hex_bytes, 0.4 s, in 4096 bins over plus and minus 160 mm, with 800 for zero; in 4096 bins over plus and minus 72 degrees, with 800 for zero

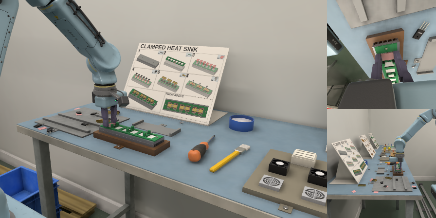R -171 290 829, 1 100 0, 55 -1 84, 25. Base. Camera 335, 0 28 96, 100 -2 0

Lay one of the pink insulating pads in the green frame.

7FD80380C800800800B39800800800
